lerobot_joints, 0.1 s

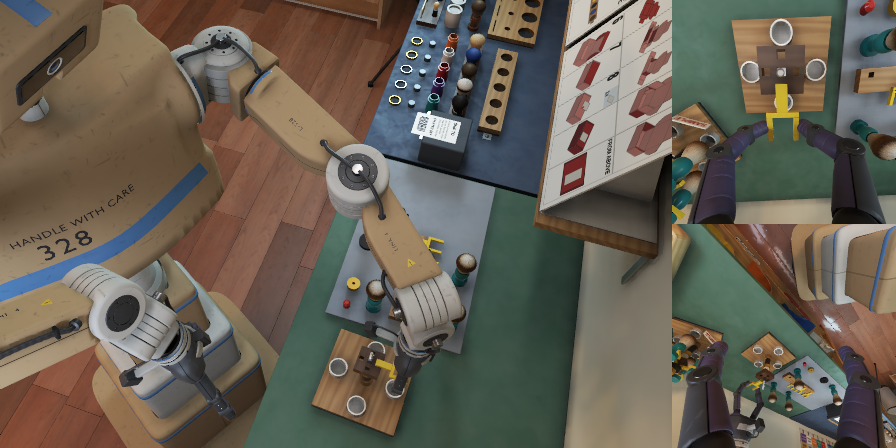R joints 115 0 -109 107 -54 11 34, 326 1 272, 6 21 -98, -97 25 0, 126, tips 0 -74 146, 0 74 147. L joints 84 11 -104 32 -77 11 51, 504 272 136, -3 -2 -100, -47 88 0, 30, tips 0 22 146, 0 -24 146. Torso joints 613. Base. Camera 661 -63 1151, -39 38 -84, 66 75 2
{"right_j1.pos": 115.0, "right_j2.pos": 0.5, "right_j3.pos": -108.8, "right_j4.pos": 107.2, "right_j5.pos": -54.2, "right_j6.pos": 11.2, "right_j7.pos": 33.8, "right_grip.pos": 100, "right_thumb_x.pos": 0.0, "right_thumb_y.pos": -74.5, "right_thumb_z.pos": 146.1, "right_index_x.pos": 0.0, "right_index_y.pos": 73.7, "right_index_z.pos": 146.7, "left_j1.pos": 83.6, "left_j2.pos": 10.7, "left_j3.pos": -103.9, "left_j4.pos": 31.9, "left_j5.pos": -77.0, "left_j6.pos": 10.6, "left_j7.pos": 51.3, "left_grip.pos": 23, "left_thumb_x.pos": 0.0, "left_thumb_y.pos": 22.2, "left_thumb_z.pos": 145.6, "left_index_x.pos": 0.0, "left_index_y.pos": -23.9, "left_index_z.pos": 145.9, "t1.pos": 612.6, "forward.pos": 0.0, "left.pos": 0.0, "turn_left.pos": 0.0}

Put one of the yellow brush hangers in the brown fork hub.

{"right_j1.pos": 115.1, "right_j2.pos": 0.5, "right_j3.pos": -108.7, "right_j4.pos": 107.2, "right_j5.pos": -54.2, "right_j6.pos": 11.2, "right_j7.pos": 33.9, "right_grip.pos": 100, "right_thumb_x.pos": 0.0, "right_thumb_y.pos": -74.4, "right_thumb_z.pos": 146.1, "right_index_x.pos": 0.0, "right_index_y.pos": 73.6, "right_index_z.pos": 146.8, "left_j1.pos": 83.3, "left_j2.pos": 10.0, "left_j3.pos": -106.7, "left_j4.pos": 31.0, "left_j5.pos": -75.0, "left_j6.pos": 12.8, "left_j7.pos": 52.3, "left_grip.pos": 12, "left_thumb_x.pos": 0.0, "left_thumb_y.pos": 0.6, "left_thumb_z.pos": 136.7, "left_index_x.pos": 0.0, "left_index_y.pos": 6.6, "left_index_z.pos": 133.4, "t1.pos": 612.2, "forward.pos": 0.2, "left.pos": 0.0, "turn_left.pos": 0.0}
